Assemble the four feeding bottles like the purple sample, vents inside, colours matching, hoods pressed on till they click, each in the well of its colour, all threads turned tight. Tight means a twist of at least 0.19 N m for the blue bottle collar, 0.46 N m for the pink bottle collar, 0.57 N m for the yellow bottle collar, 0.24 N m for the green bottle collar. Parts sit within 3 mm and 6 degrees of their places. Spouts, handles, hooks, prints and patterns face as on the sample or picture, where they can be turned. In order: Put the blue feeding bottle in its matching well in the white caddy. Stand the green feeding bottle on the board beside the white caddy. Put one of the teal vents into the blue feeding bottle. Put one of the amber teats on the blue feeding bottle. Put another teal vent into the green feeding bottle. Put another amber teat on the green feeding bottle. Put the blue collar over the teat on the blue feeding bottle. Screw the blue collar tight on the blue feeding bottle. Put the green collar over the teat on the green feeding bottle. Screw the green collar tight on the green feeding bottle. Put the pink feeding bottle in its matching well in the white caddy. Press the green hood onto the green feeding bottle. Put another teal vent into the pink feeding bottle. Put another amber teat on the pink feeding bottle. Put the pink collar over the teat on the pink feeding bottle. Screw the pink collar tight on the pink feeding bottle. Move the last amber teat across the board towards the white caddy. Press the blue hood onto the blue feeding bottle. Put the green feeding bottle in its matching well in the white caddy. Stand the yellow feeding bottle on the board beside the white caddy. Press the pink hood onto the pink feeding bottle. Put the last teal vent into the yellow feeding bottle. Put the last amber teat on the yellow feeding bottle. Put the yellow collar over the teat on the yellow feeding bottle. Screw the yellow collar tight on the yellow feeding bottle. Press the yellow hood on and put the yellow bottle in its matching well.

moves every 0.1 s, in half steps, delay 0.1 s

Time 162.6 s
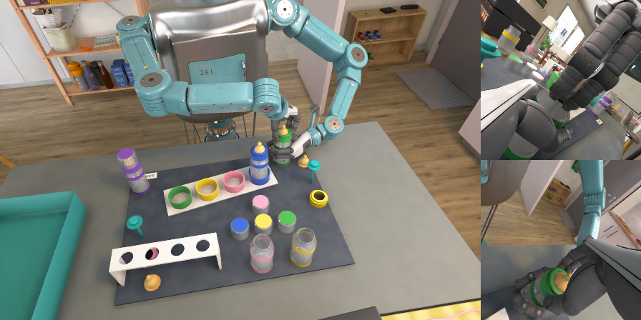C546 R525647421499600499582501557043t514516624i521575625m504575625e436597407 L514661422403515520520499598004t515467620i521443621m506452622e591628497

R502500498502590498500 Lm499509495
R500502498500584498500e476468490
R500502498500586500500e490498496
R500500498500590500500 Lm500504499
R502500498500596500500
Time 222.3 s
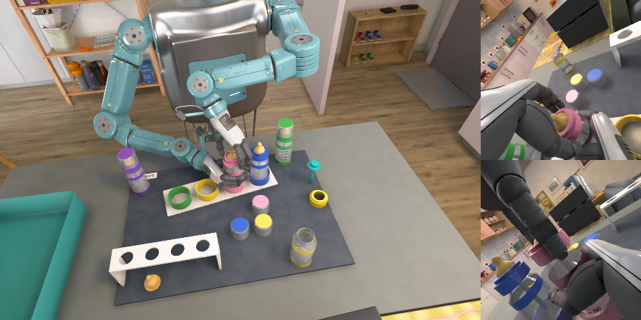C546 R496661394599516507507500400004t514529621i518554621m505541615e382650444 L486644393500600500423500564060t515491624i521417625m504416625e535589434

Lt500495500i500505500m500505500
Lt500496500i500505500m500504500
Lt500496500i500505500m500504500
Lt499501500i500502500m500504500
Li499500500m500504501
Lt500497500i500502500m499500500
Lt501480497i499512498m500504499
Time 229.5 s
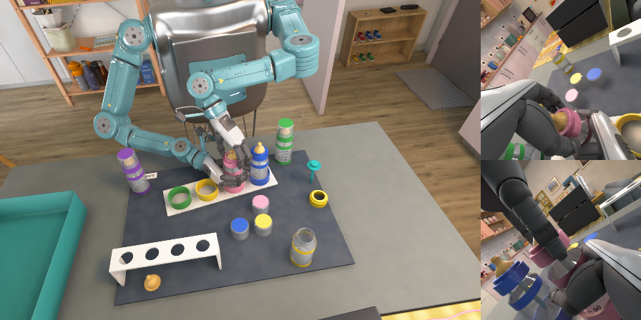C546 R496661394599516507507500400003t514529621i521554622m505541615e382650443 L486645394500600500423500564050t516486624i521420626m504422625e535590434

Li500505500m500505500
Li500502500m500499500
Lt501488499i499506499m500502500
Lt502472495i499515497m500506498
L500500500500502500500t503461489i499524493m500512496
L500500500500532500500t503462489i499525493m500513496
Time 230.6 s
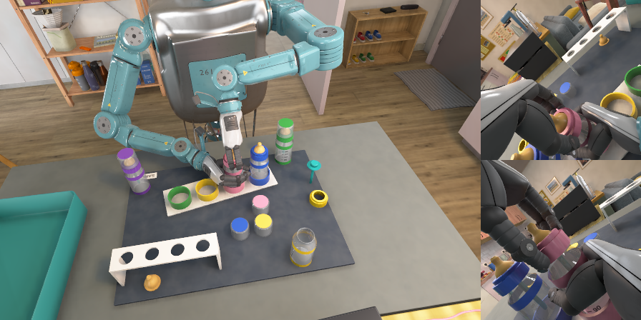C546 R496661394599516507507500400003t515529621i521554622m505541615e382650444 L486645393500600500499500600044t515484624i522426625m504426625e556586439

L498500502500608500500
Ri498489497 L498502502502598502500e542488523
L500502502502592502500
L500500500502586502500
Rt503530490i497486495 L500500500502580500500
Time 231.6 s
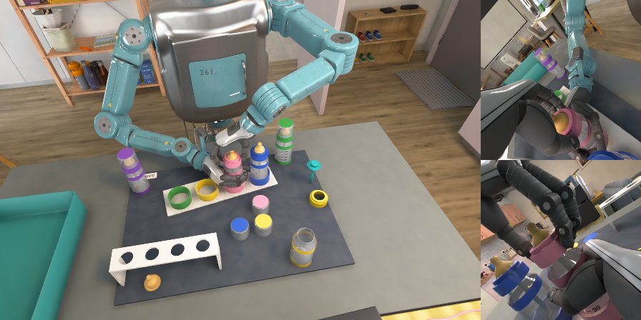C546 R496661394599515507507500400004t515529621i523556623m505541615e382650444 L486645394500600500600500493044t515484625i522426625m504426625e558595440

L500502500500614498500
L500500500500616498500
L500500500500588498500
L500500502500542498500
hold
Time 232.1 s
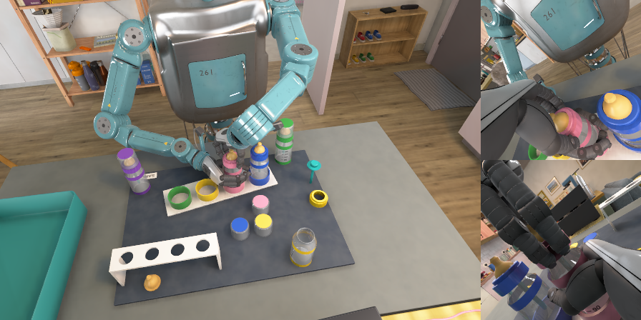C546 R496661394599515507507500400004t515529621i523556623m505541615e382650444 L486645394499600501565501424044t515485625i522426625m504426625e532595434

L502500500498502498500
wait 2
Lt502471493i498518496m500509498
Lt500491499i499505499m500503499
Lt500501500i500499500m500499500
Rt505530489 Lt500501500i501499500m500499500
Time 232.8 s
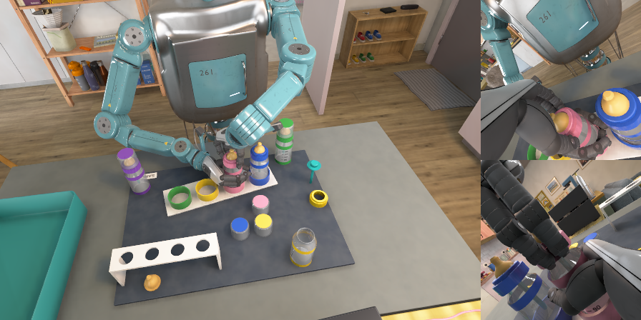C546 R496661394599515507507500400004t515529621i523556623m505541615e382650444 L486645394500600500564500423045t515486625i522425625m504426625e532595434

Lt500501500i501499500m500498500
Lt500502500i500498500m500498500
Lt500505499i500494500m500494500
Lt500507499i499491500m500492500
Lt500504500i499494500
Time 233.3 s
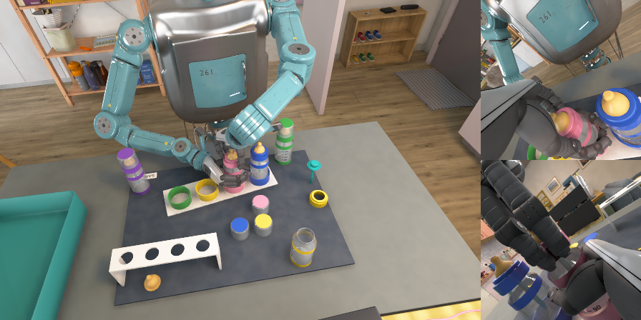C546 R496661394599515507507500400004t515529621i523556623m505541615e382650444 L486645394500600500564500423058t515491624i522418626m504419625e532595434

Lt500501500
L500500500500490500500t500498501
L500500498500452500500t500498500e566500509
L500500498500414500500
L502500500500394500500
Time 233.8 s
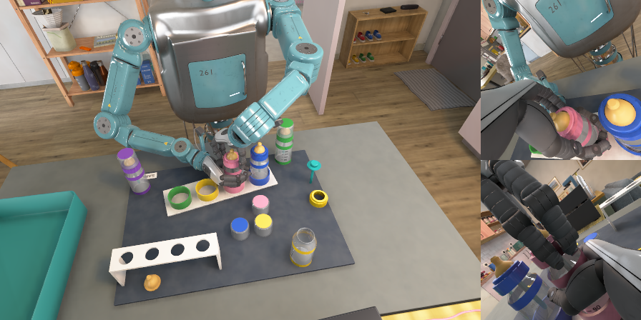C546 R496661394599515507507500400004t516529621i523556623m505541615e382650444 L486645394501600499585499447061t515491624i521416626m504416625e544595436

L500500500500390502500e613490538
L498498500500392502500
L498498500500396502500e567448531
L498500500500408504500
L500500500500420504500e516430514
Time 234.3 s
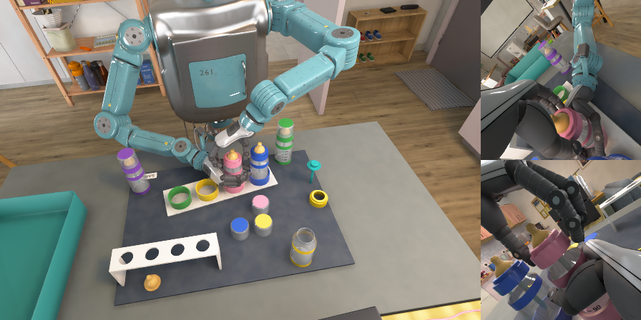C546 R496661394599515507507500400004t516529621i523556623m505541615e382650444 L486646394501600500593499536061t515491624i521416626m504416625e565587443

L500498502500426502500e502438508
L498498502502426500500e498476502
L498502500502424500500e496526494
Rt505529490i497484493 L500500496500418500500e488538488
L502500496498406500500
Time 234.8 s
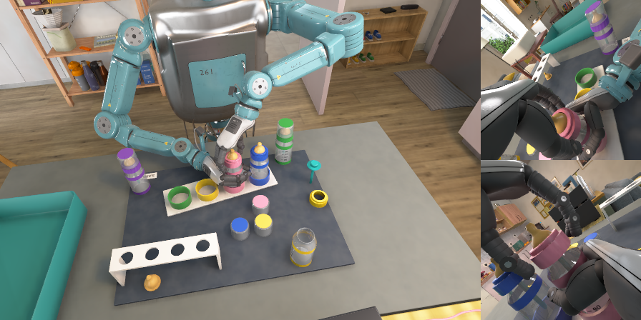C546 R496661394599515507507500400004t516529621i522556623m505541615e382650444 L486646394501600501549499587061t515491624i521416626m504416625e564584443

L500498498498394500500
Ri500484494m500494497 L500498498498390500500e425500467
L502500498500390500500
L502500500500390500500e405498472
Rt503530490i502483493 L500500502500404498500
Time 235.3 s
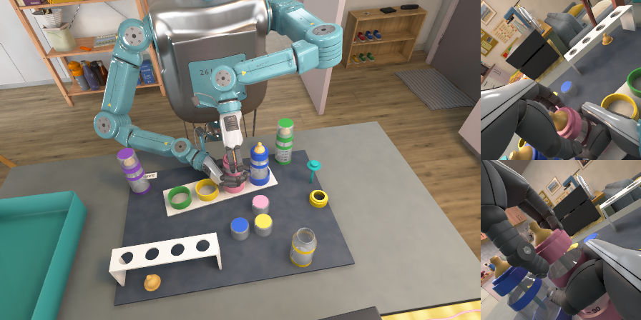C546 R496661394599515507507500400003t517529621i518555622m505540615e382650444 L486645393499600500457499590061t515491624i521416626m504416625e545585436

L500500502500442498500
hold
L502500500
Ri501485494m500494495
Lt500498500i500501500m500501500
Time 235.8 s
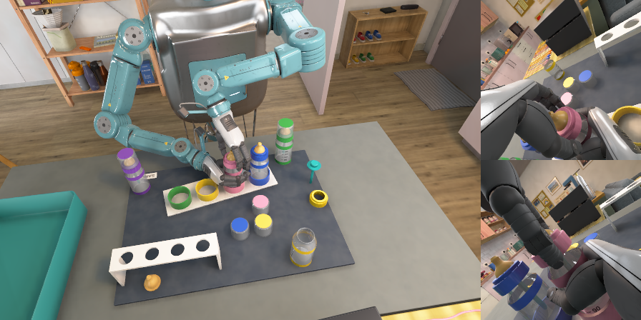C546 R496661394599515507507500400003t516529621i520554621m505540615e382650444 L486645394500600500435500576061t515491624i521416626m504416625e539586435

Rt503530489i500486495 Lt500495500i500505500m500505500
Ri498489497 Lt500495500
Lt500495500i500505500m500505500
Rt503529490i499486495 Lt500496500i500505500m500505500
Ri499484493 Lt500496500i500505500m500505500
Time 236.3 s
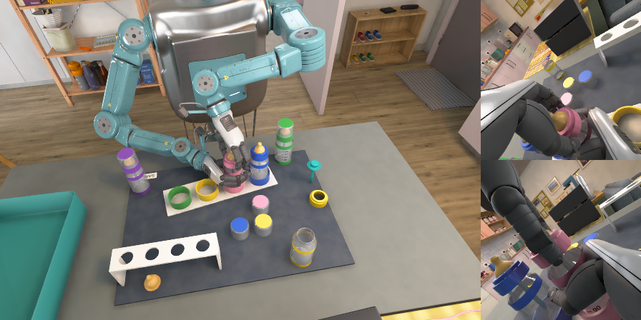C546 R496661394599515507507500400004t516529621i521556623m505540614e382650444 L486645394500600500436500576049t516486624i521422626m504422625e539586435

Lt500501500i500505500m500505500
Lt500491499i500506499m500502500
Lt501476495i499515497m500506498
Lt503462489i499523494m500510497
Lt503461488i499524493m500512496
L500500500500532500500t504461488i499527492m501514496e526486506
L500500498500576500500
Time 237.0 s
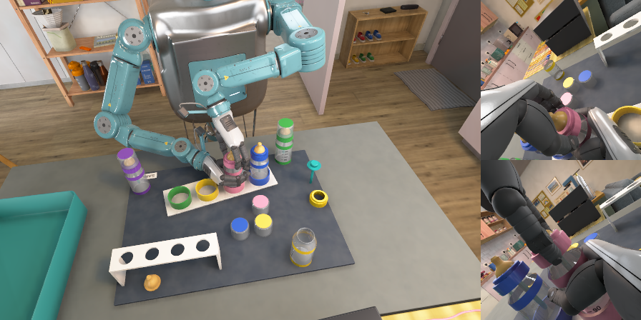C546 R496661394599516507507500400003t515529621i519554621m505540614e382650444 L486645394500600500437500578044t515483624i522424625m504424625e540585435

L500500500500604500500
L498500502500612500500e591492530
L498502502500614500500
L498502502500614502500e575498535
L500502502502604502500e550488527
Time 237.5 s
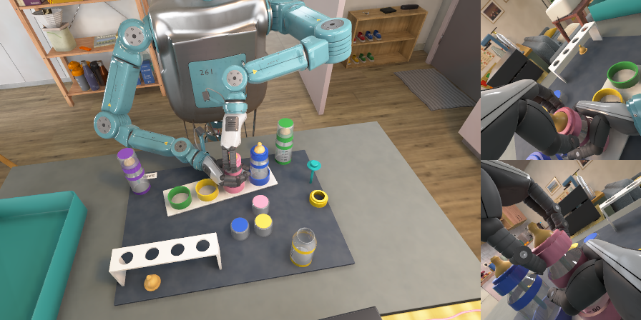C546 R496661394599515507507500400003t515529621i519554621m505540614e382650444 L486646394501600500526500597044t515483624i522425625m504425625e562583442

L500500502502590500500
L498500502500580500500
L498500502500576500500
L500500500500576500500
L498500502500578500500e486570490
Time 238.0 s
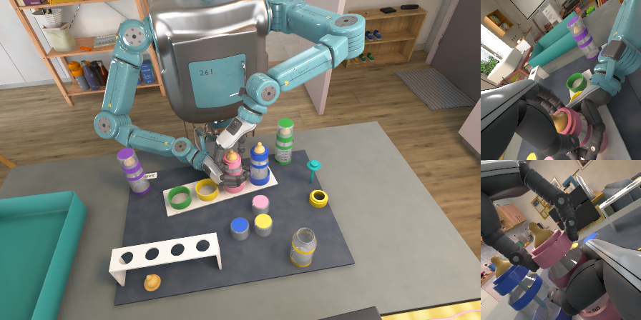C546 R496661394599515506507500400003t515529621i519554621m505540614e382650444 L486646394500600499586500552043t518483624i521425625m504426625e566586444

Rt502530490 L498500504502590500500e464588483
L498500506502604500500t495460487m501510498
L498500508502580500500t491461487m501509498
Ri501485494 L498500508500540500500t487461487
L500500508t484461487
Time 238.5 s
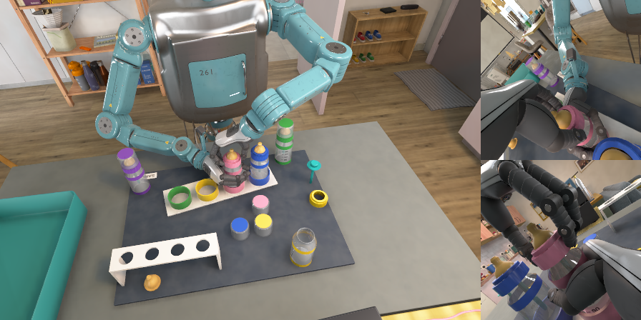C546 R496661394599515504504499400003t514528621i519553621m505540614e383651445 L485646393499600500599501487041t529482624i519424625m503430624e556599440

Rt503531489i500488497
Ri497494499 Lt487461486
L500502502502510498500
Ri497488496m500494497 L500500502502520498500t486461486m502509497
Rt504530489i498483493 L498500504500524498500
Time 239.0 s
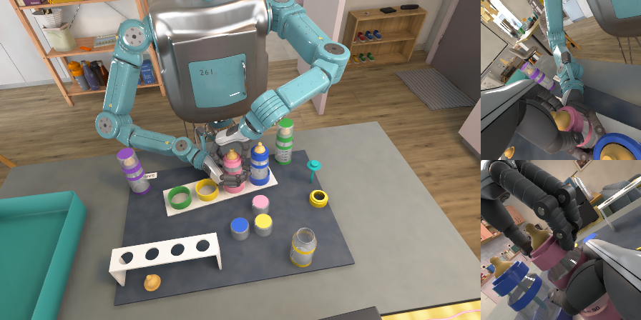C546 R496661394599515505505500400004t514529621i522556623m505540614e382651445 L486646394499600500598501482042t524483625i519424625m503428625e555599439

L500500504500518498500
Ri498486494 L500500504t484461485
Ri498489496
Lt483461485
Ri499488496
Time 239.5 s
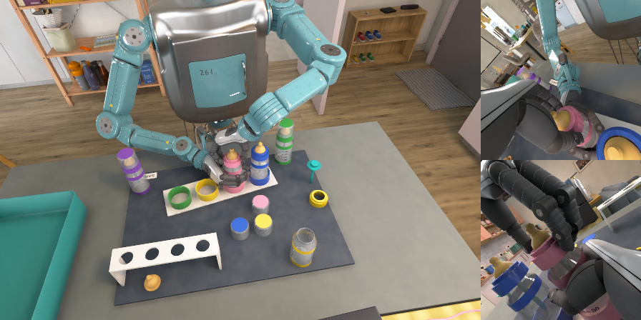C546 R496661394599515504504500400003t515529621i521554622m505540615e383651446 L486646394499600500597501476042t523483624i519424625m503428624e554599439

Re496496494
Re500502504
Re502506510
Re504506508
Re502504506
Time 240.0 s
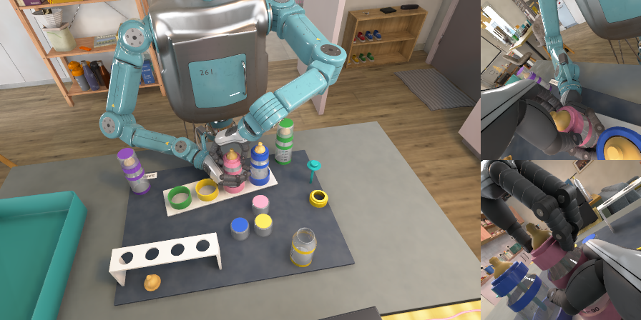C546 R496661394599515503503500400004t515529621i521554622m505540615e385655451 L486645394499600500597501476042t521483624i519424625m503428624e554599439

Re502502502
Re500500500
Re500500498
Re500498498
Re500498498
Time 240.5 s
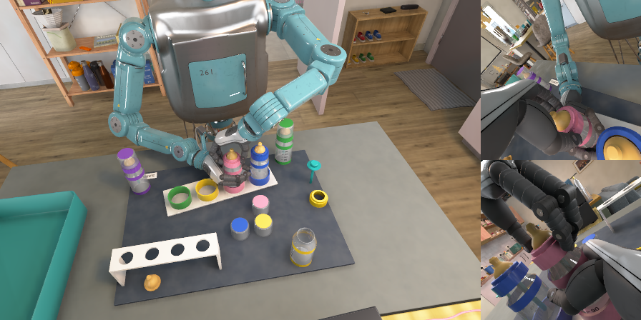C546 R496661394599515503503499400004t515529621i521554622m505540615e389658457 L486646394499600500597501476042t521483624i519424625m503428624e554599439

hold
hold
hold
Rt501521494i500491497m500496497 Lt490473493i502520496m501506499
Rt500505499i500498499m500499499 Lt497494500i501504500m501502500
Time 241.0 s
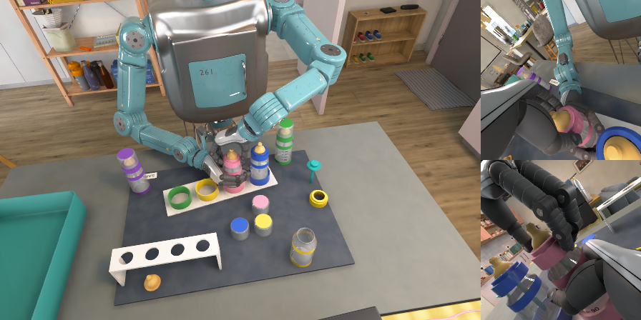C546 R496661394599515503503499400004t515528621i521554622m505540615e390659459 L486646394499600500597501476043t521483624i519424625m503428624e554599439

Rt500499500i500501500m500501500 Lt500501500i500499500m500499500
Rt500499500i499501500m500501500 Lt499501500i500499500m500498500
Ri500502500m500502500 Lt499501500i500498500m500498500
Rt501500500i500502500m500502500 Lt499501500i500497500m500498500
Rt500495501i500509501m500514504 Lt497506499i500493500m501494500
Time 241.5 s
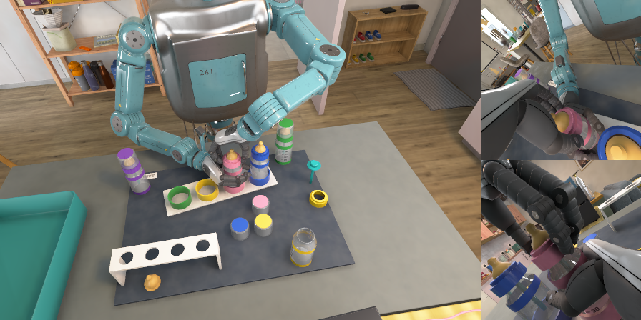C546 R496661394599515506506500400011t515524622i521558623m505543615e388658456 L486646394500600500596500473049t521487625i519421625m503425625e553599439

Rt500487502i500519502m500530508 Lt495508499i501492500m501489500
Rt500478502i499528502m500533508 Lt495506499i501495500m501492500
Rt500475501i500524501m499529506 Lt496501500i501500500
Rt500486500i500512500m499519502
Rt500498500 Li501501500
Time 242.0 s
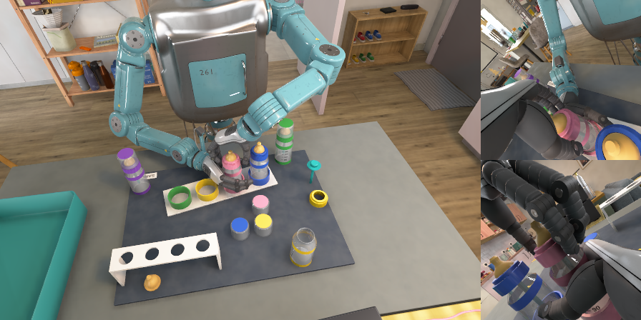C546 R496661394599516507507500400071t515499624i521588625m504582625e388658456 L486646394500600500596500473062t516492624i520415626m504416625e553599439

R496498500500500502500t500506500m500505500 L500496500
R482492498498500506500t500507500 L500482500t500499500
R468484497498500514500 L500462500500498500500
R454476497498500524500e456478487 L502434500500492500500
R450468497497500532500 L512418498500482500500
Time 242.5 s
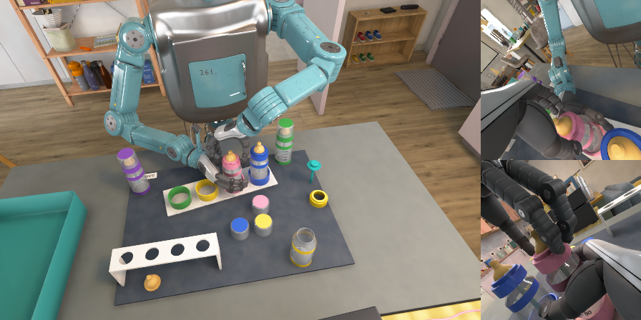C546 R490658393597525507507500400066t515506624i521588625m504587625e382655454 L486638394500600500597500475061t515491624i521416626m504416625e554595439

R454464497497500536500 L536422493500472500500
R460464495497500538500 L562440487500466500500e554464525
R464466495497500538500 L588468482500464500500e563476531
R462468495497502534500 L600490480500466500500e565492539
R456472489498514524500 L606504480500468500500e559502537
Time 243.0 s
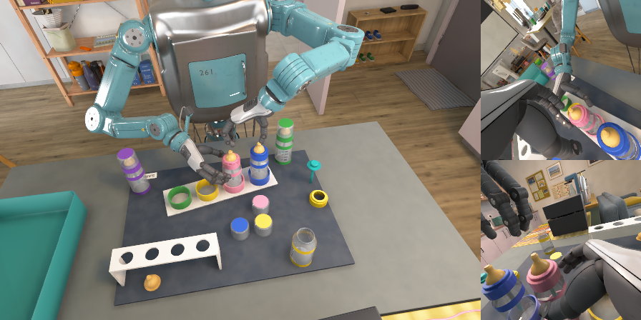C546 R479651392583555505506499400066t515506624i521588625m504587625e373645445 L503625390500600499600500504061t515491624i521416626m504416625e568588445

R450476483500526510500 L608508480500470500500e555504539
R452482481500534500500 L608512480502470500500e547506537
R456484479498536496500 L604514478500470500500e541506535
R464488479496538494500 L600520480500468500500e537508533
R468494479494538494500 L588526482500470498500
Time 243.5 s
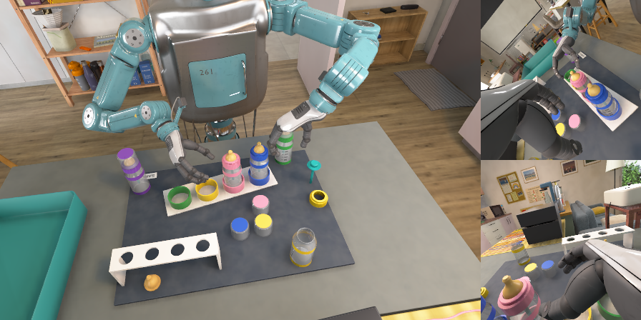C546 R466646387580557481477499403066t515506624i521588625m504587625e372647450 L530628385499600500595501531061t515491624i521416626m504416625e580590455

R474496478494538494500 L558528489500478498500
R476500476494538496500e538532523 L528524494500486500500
R478502474494538494500e544530521 L508514498
R480504472494538494500e548530521
R481508470494538494500e552528519
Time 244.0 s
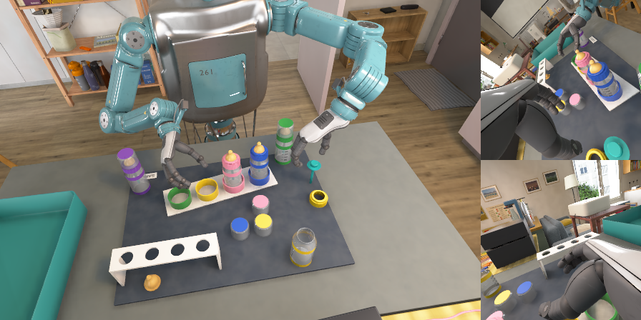C546 R459645379571551451446495416066t515506624i521588625m504587625e382656456 L538633383500600500591500542061t515491624i521416626m504416625e583592457

R481510468492538494500e552524517 L500500500
R479512464492538494500e552522513
R477516460492538494500e552518509
R477518456492538494500e552514503
R475518452492538494500
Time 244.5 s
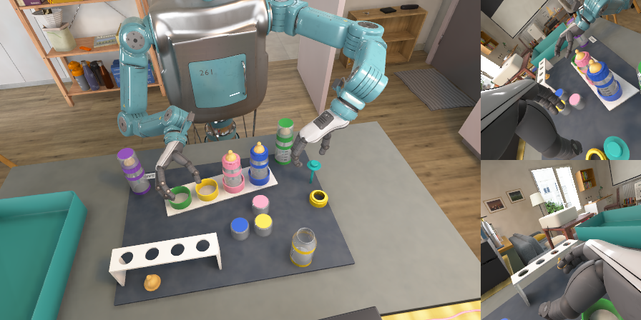C546 R453648368552543427420494440066t515506624i521588625m504587625e396661459 L538633383500600500591500542061t515491624i521416626m504416625e583592457

R469522449492538494500
R465524443492538494500
R463526439492536492500e531494469
R459528435492536492500e519484452
R453530429492536492500e521482450
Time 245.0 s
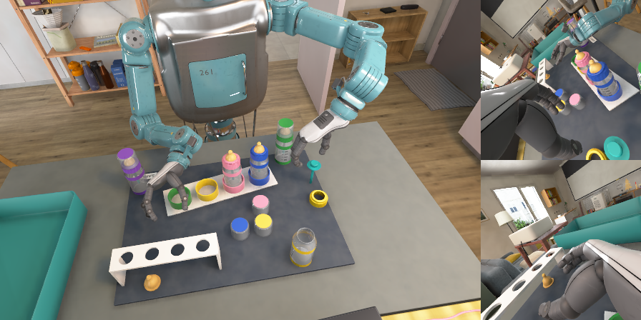C546 R443655353527535410405496470066t515506624i521588625m504587625e405660453 L538633383500600500591500542061t515491624i521416626m504416625e583592457

R453528433492532492500e529484457
R463522449494524494500
R477514468496516496500
R490508484
hold
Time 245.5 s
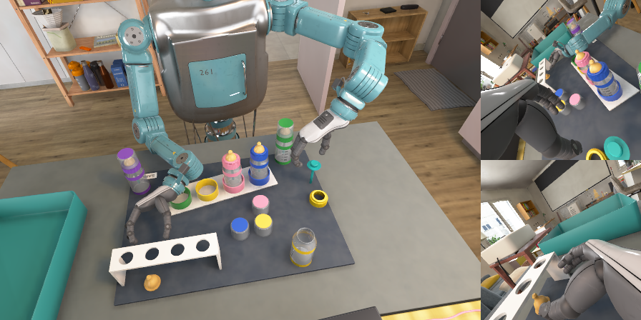C546 R434659341511529405401500489066t515506624i521588625m504587625e411657445 L538633383500600500591500542061t515491624i521416626m504416625e583592457

hold
R502500494t500503500i500497500m500499500
R502504486t500508500i500492500m500493500
R504506480t500513500i500487500m500488500
R504508478t500513500i500487500m500488500
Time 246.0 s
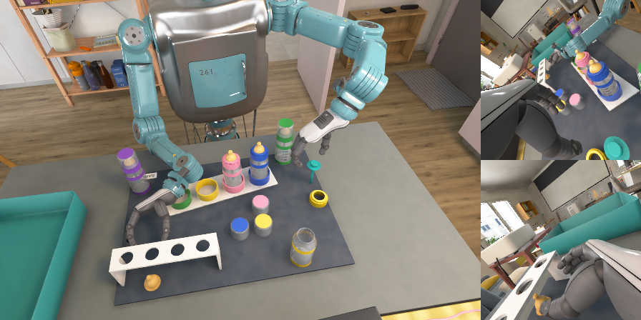C546 R434660338511529405401500488053t515513624i521581625m504581625e412657444 L538633383500600500591500542061t515491624i521416626m504416625e583592457

R504508476t500511500i500488500m500488500
R504508474t500509500i500489500m500488500
R504508474t500508500i500496500m500495500
R502508474t500502500i500496500m500495500
R502508474t500502500i500498500
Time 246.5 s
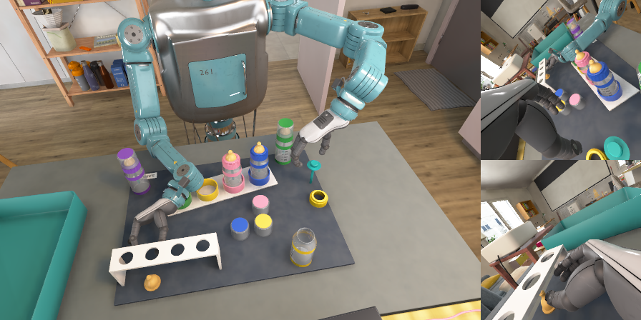C546 R435662331511529405401500488026t515526624i521567625m504567625e415654439 L538633383500600500591500542061t515491624i521416626m504416625e583592457

R504508476t500502500
R504508476t501509498i500495499m500497499
R504508474t500501500i500499500m500499500
R503508470t500507498i500496499m500497499
R505510468t501519494i499488496m500493497
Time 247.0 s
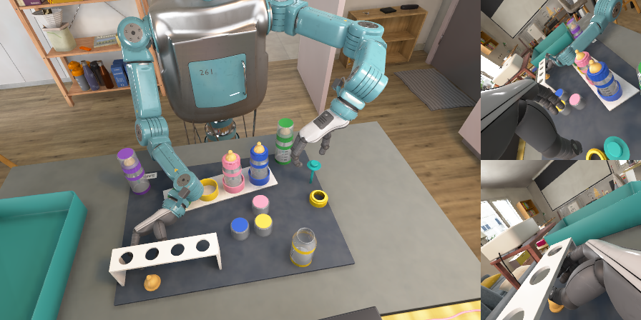C546 R435664324511529405401500488018t516530623i521563625m504564625e418650434 L538633383500600500591500542061t515491624i521416626m504416625e583592457

R504508472t500501500i500499500m500499500
R504508478t499493502i500505501m500503501
R502504488i501509503
hold
R500500500
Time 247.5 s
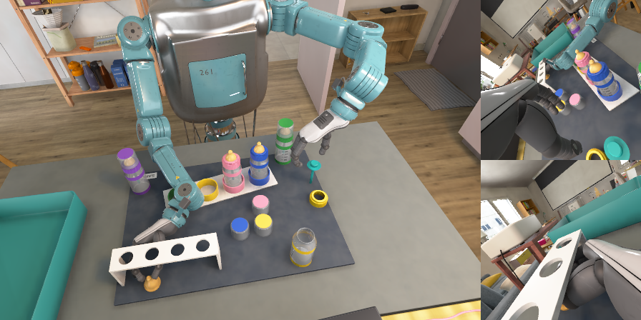C546 R436666320511529405401500488020t515529624i521565625m504565625e421646430 L538633383500600500591500542061t515491624i521416626m504416625e583592457

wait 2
R500502498t500505500i500495500m500496500
R500504496t500504500
Rt500504500i500494500m500495500
Rt500503500i500494500m500495500
Rt500503500i500494500m500495500
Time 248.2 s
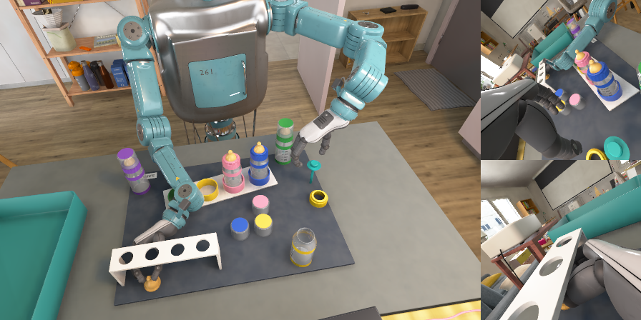C546 R436667319511529405401500488012t515533624i521560626m504560625e421646429 L538633383500600500591500542061t515491624i521416626m504416625e583592457

Rt500503500i500494500m500495500
Rt500499500i500494500m500501500
R498498502t500502499i499498499m500499499
R498492514t501507498i499497498m500498499
R494484528t501508498i499497498m500497499
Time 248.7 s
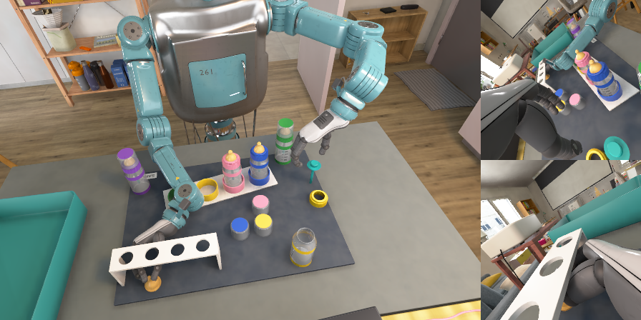C546 R436666320511529405401500488006t515534624i521552625m504558625e421647430 L538633383500600500591500542061t515491624i521416626m504416625e583592457

R493478552m500497499e465534539
R489474572t500502500i500499500e457540551
R489472582e459540557
R489464576500498500500t500501500
R493440552500492500500t500499501i501500501m500500501
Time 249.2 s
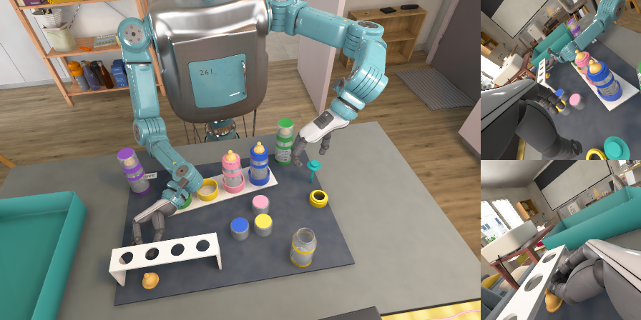C546 R434660336511530405401500488000t516538623i521551625m504555624e411656443 L538633383500600500591500542061t515491624i521416626m504416625e583592457

R494414528498484500500t500502501i501499501m500497501
R504398516498478500500e466494493
R516398520500476500500t500504500m500496500e474490484
R535412531500476500500t500502499i499498499m500499499e490492488
R530450525t500506498i499496498m500498499e500498496
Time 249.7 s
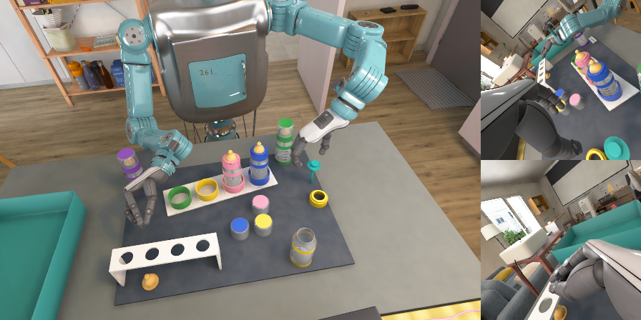C546 R436637344527529408404500472000t515540625i522551626m504552625e404656443 L538633383500600500591500542061t515491624i521416626m504416625e583592457

Rt500508498i499494498m500498499
R502500500t500504499i500497499m500499500
hold
hold
R498510500500502500500t501502499i500501500m500502500
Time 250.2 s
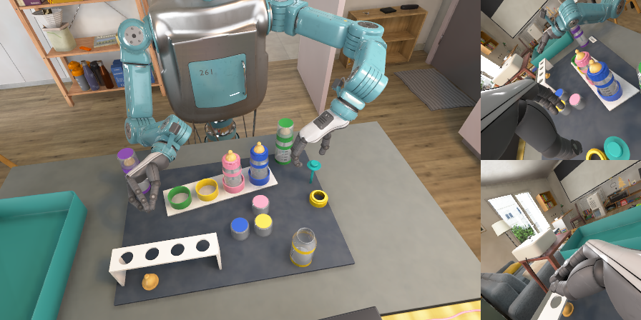C546 R439633346531529409405500468000t514540624i521549625m504550625e405656443 L538633383500600500591500542061t515491624i521416626m504416625e583592457

R494524498500506500500t501496500i500508501m500508501
R488548494500512500500t501491500i501516502m500513501
R484570492500518500500t501490500i501516500m500512500
R480586490500522500500i500512499m500508500e512508516
R478594490500524500500t500496500i499505499e514506510
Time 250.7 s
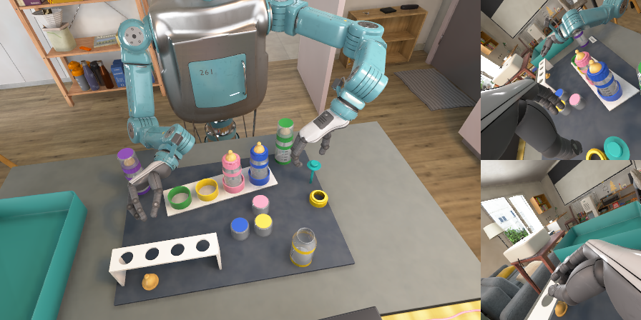C546 R436644345521529407403500478016t515531624i522561626m504563625e407658446 L538633383500600500591500542061t515491624i521416626m504416625e583592457

R482582478500520500500
R491560464500512500500
R499538452500506500500
R503526446
R507520442
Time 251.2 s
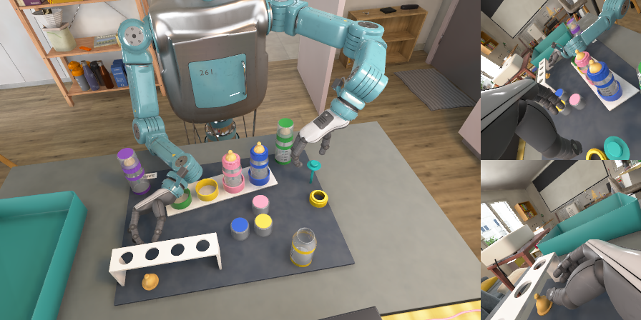C546 R433661337509529405400500490021t515529624i521565626m504565625e413655441 L538633383500600500591500542061t515491624i521416626m504416625e583592457

R507518442
R505518446
R505516454
R505512464
R504508474
